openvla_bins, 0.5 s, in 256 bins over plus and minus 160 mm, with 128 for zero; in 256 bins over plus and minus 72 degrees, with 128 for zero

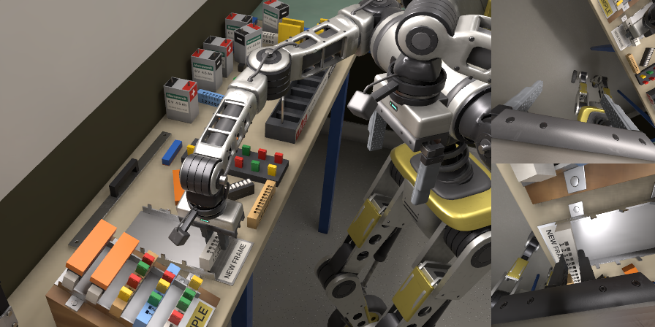R -55 149 1114, 8 62 78, -93 -22 28, 19. L 208 5 795, 0 77 64, -32 -61 73, 110. Base. Camera 1735, 0 -77 -64

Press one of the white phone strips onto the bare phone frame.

128 141 140 128 128 128 0 128 128 128 128 128 128 255 128 128 128
